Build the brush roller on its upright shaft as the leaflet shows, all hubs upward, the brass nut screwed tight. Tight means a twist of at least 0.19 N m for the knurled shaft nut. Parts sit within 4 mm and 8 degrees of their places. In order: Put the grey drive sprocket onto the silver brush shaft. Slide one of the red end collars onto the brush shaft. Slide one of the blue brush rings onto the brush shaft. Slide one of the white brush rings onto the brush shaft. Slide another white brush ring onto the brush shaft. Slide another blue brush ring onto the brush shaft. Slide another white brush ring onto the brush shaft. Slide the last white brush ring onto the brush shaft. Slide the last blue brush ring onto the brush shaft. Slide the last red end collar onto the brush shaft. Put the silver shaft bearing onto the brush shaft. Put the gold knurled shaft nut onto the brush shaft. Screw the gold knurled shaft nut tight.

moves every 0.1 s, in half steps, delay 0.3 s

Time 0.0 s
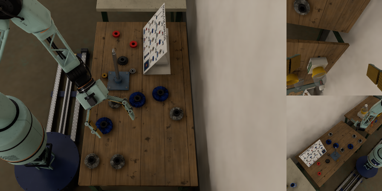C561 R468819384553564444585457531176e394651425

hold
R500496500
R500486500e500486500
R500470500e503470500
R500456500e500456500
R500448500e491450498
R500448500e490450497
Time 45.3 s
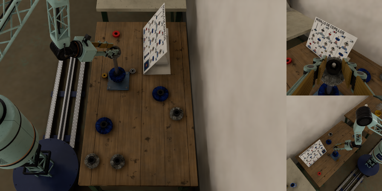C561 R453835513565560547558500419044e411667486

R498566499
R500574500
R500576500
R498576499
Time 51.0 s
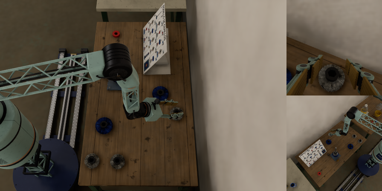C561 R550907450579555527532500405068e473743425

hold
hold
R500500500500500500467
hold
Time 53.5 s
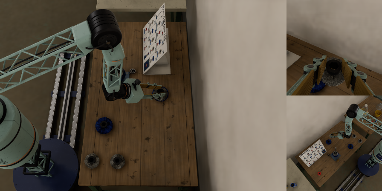C561 R521876468578554530536499407044e461713445

R436424544501496498500
R436424544501494498500
R436424544500494500500
R435426546500492500500
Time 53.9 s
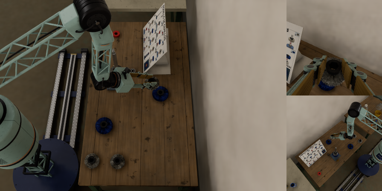C561 R507860477577555532538500408044e451696454

R432428546500490500500
R432428546501488498500
R429428546503486500500
R427432550503486500500
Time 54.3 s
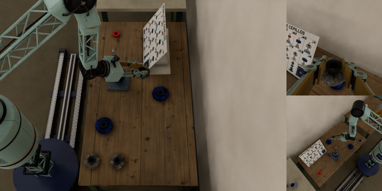C561 R493844487576555535542499409044e439680462

R424438550500488500500
R420448555500490500500
R417460555
R419478553501496498500
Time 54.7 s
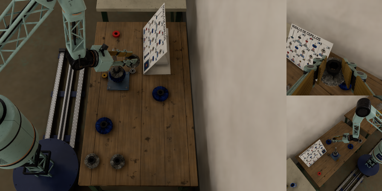C561 R478829496573554542550500413044e425666467

R424494550
R445508539
R463512525
R483508512502498501500
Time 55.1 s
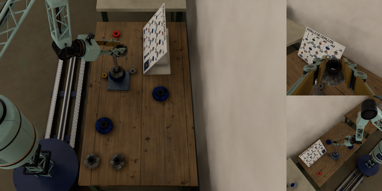C561 R461821507571554545554500416044e410657476

R495504504
hold
hold
R500514500
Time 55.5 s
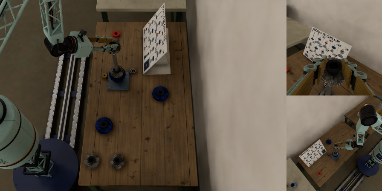C561 R452822513571554545554499416044e404660486

R499530502
R499542502
R499546502498502499500
R498538499
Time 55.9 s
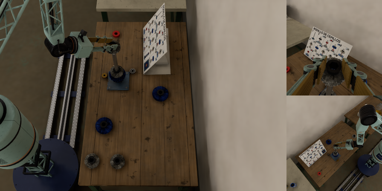C561 R452823513570554546555500416044e405661486

R500530500
R501524498
R498526499
R500530500
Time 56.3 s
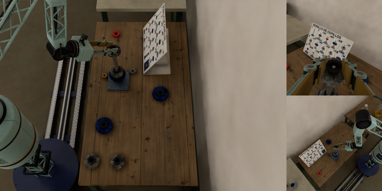C561 R452832513571554545554499416044e409671492

R500536500
R500550500
R500568500
R498576499
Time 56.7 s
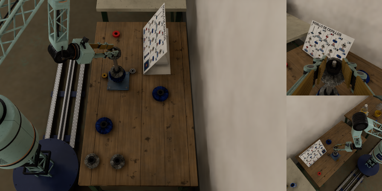C561 R452838513571554545554500416044e412677495

R498580499
R500578500
R500576500
R500576500
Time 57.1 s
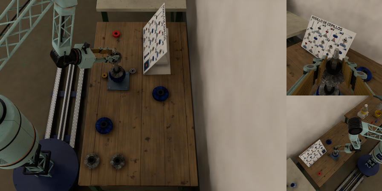C561 R452850513572554545553499415045e417693501

R498574499
R500564500
R500550500
R500530500
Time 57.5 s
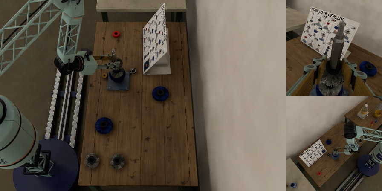C561 R452867513571554545554499416044e423711506

R500518500500500503517
hold
hold
hold
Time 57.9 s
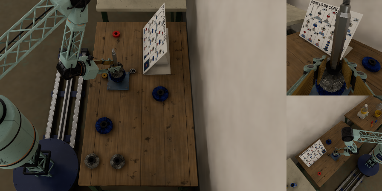C561 R452878513571554545554499416044e425724509

hold
hold
R487496487500500500506
R474492475
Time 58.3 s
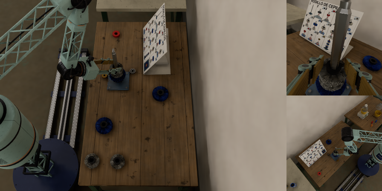C561 R452879513571554545554500416062e425724508

R467488452
R473490434501502498500
R495492421501504498500
R523498421501506498500
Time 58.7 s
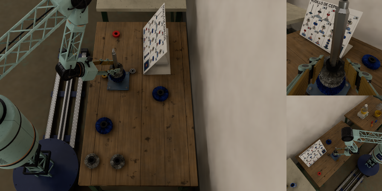C561 R450878511571555545554500416062e425724508

R556504430500508500500
R579510443500510500500
R595514462500510500500
R600516478500510500500
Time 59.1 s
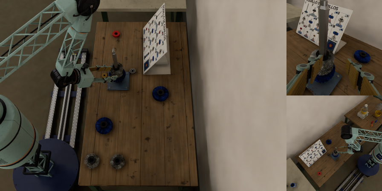C561 R448876496572555543551500414068e434729500

R605518492499510502500
R601522500499512502500
R602524505499512502500
R600526508499510502500
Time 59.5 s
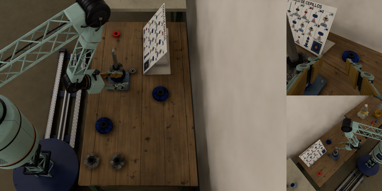C561 R467879487575554538545500411068e447727483

R598530507498510503500
R596534506498510503500
R596536506499508502500
R596538503499508502500
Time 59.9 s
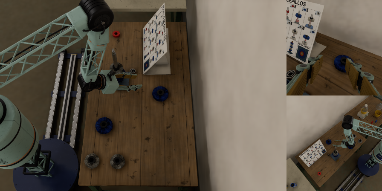C561 R489884488578554533539500408068e451725476

R592540498499508502500
R582538498499506502500
R563532493
R540524493500502503500
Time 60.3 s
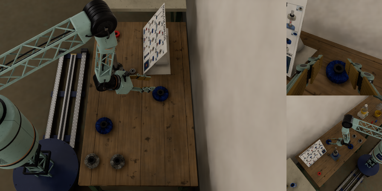C561 R510893488579554528533500406068e454729471

R518512496
hold
hold
hold
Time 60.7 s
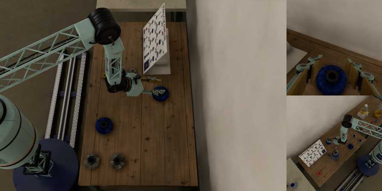C561 R524900487580555525530500405068e458735467

hold
R500518500
R502538501
R500558500
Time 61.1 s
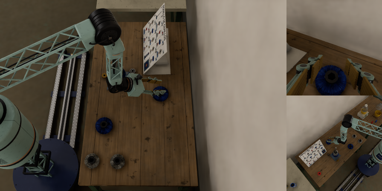C561 R524900487580555525530500405068e458735466

R498564499
R498552499
R500534500
R497514500
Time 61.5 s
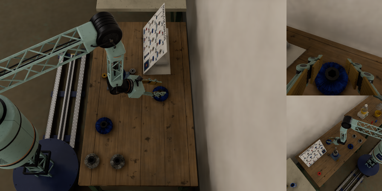C561 R525907487579556525530500405068e459742467

hold
hold
R500498500500500500467
hold
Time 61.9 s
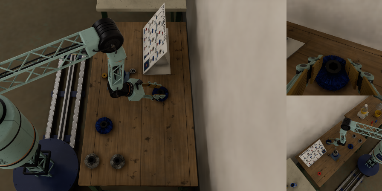C561 R525915487580555525530500405068e459751467

hold
hold
hold
hold
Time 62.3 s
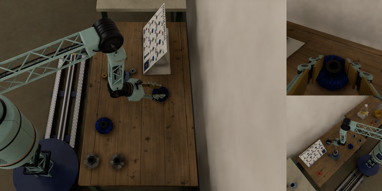C561 R524915487580555525530500405057e459750467

hold
hold
R499484502
R496466502
R486440505500496500500
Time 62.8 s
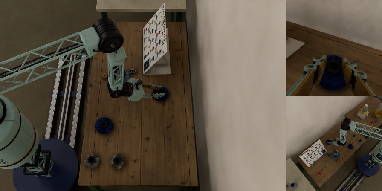C561 R524915487580555525530500405044e459750467

R478422509500492500500
R470408512500490500500
R465400516500488500500
R460400520500486500500
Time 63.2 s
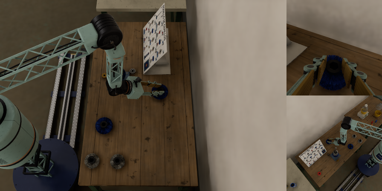C561 R522906488579555526532500405044e459744467

R457400523500484500500
R456402524501484498500
R456402524501484498500
R455402523501484498500
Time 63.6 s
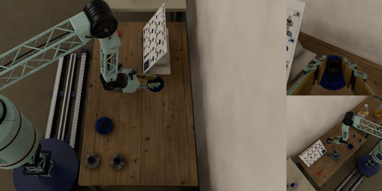C561 R514886491577556533539500408044e455723466

R452404523503482500500
R449406524502482501500
R449406524502484501500
R446406521500484500500
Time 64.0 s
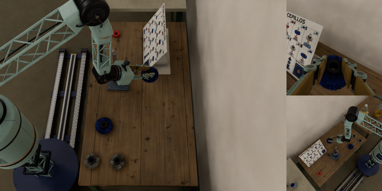C561 R505865496573555540549499413044e449703465

R443408522501484498500
R440410522503484500500
R437414522503484500500
R430418522502484501500
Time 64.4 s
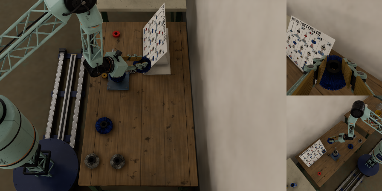C561 R493845500568555548558499418044e440683462

R425424523500486500500
R416436527501486498500
R411452527503488500500
R410478529503490500500
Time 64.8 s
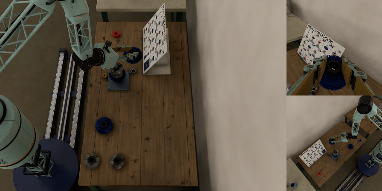C561 R479828505563555554566500425044e429665459

R414500527
R436514521
R458518516
R480512507
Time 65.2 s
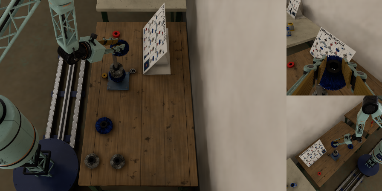C561 R461819510559555559571499429044e417655463

R493504502
R500500500499498502500
hold
R500500500
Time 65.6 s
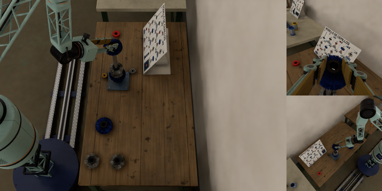C561 R453822513559555559571499429044e415659472

R500502500
R500514500
R499528502502498501500
R499542502
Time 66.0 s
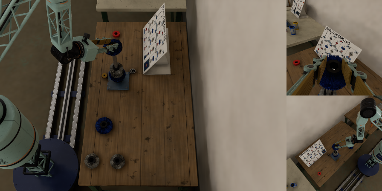C561 R453822513558555559571500430044e415658471

R500546500
R498540499501500498500
R500530500
R500524500
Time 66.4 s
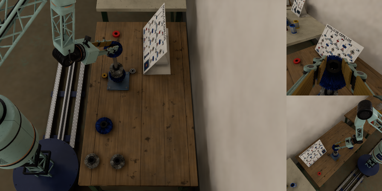C561 R453829513558555560572500431044e419664473

R498524499
R500528500
R500536500
R500552500
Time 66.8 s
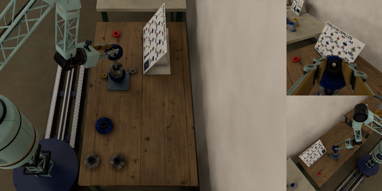C561 R453835513558555560572500431044e424673477

R500566500
R500574500
R498576499
R498578499
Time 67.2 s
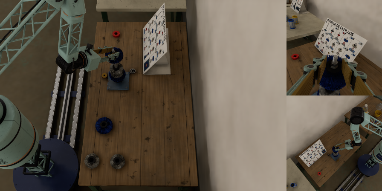C561 R453845513558555560572500431044e429682480

R498574499
R498560499499500502500
R498550499
R498534499
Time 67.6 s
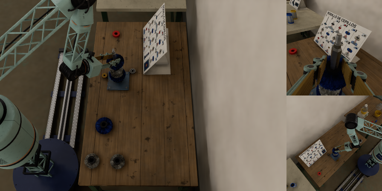C561 R453861513558554561572500431044e436702486

R498518499499498504517
R498506499499500502500
hold
hold
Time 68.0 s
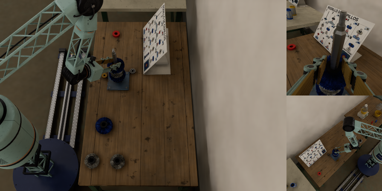C561 R453870513558554560572500431044e439714488

hold
hold
hold
hold
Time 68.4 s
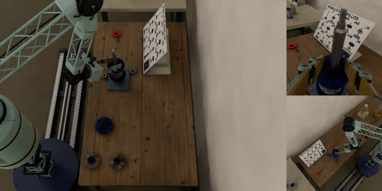C561 R453870513558555560572500430062e439714488

R490496487500500500506
R479492469
R474488439500504500500
R479490416500506500500
R496498401500510500500
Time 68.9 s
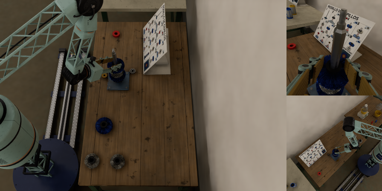C561 R452870512558555560572500430062e439714488

R514508393500514500500
R527516392500516500500
R533520394500518500500
R535524396500522500500
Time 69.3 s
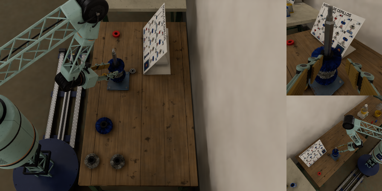C561 R448868496560556557569500427068e447718479

R532528396500524500500
R529528396500524500500
R525530395499524502500
R522530396497526500500
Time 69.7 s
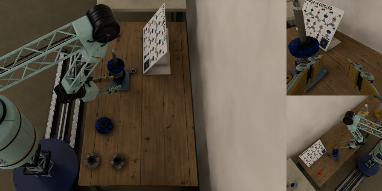C561 R454872474567557548559500419068e459727460

R518532395497526500500
R513532394497526500500
R507532392499528502500
R503530394499528502500
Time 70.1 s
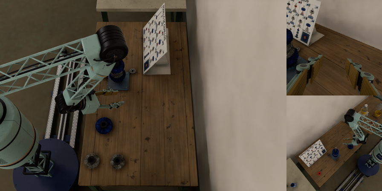C561 R460878452573557537545501410068e468737442

R500528394498528503500
R497528392496528502500
R494528392497528500500
R492526393497528500500
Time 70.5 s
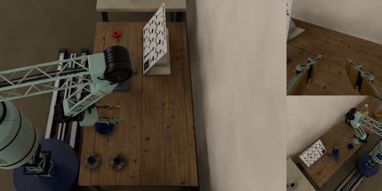C561 R461884429578558523528501404068e474748423

R489526393499528502500
R489524393499528502500
R490526391498528503500
R492526395498526503500
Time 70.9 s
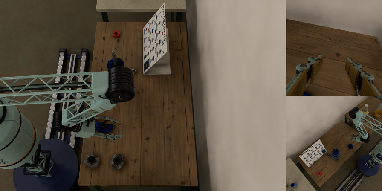C561 R460890407580559508509501400068e476757404

R496526404499522502500
R497526425499514502500
R499522449499508502500
R501512476
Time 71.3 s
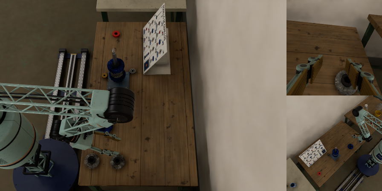C561 R458896384579560493491501400068e476763383

hold
hold
hold
R500518500
